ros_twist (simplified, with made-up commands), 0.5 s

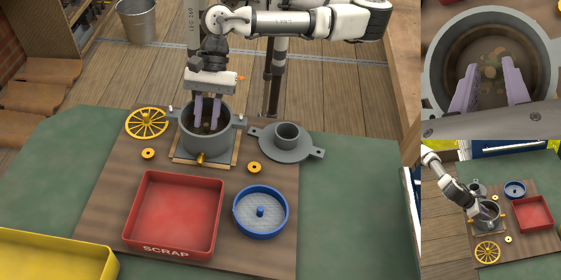R 660 -61 77, 59 -9 -80, -15 -99 1, 27. Camera 1198 7 665, -64 -7 -77, -7 100 -3

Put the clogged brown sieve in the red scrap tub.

twist: {linear: {x: -0.002, y: -0.001, z: -0.019}, angular: {x: 0.00, y: 0.00, z: 0.00}}
gripper: {position: 0.007}
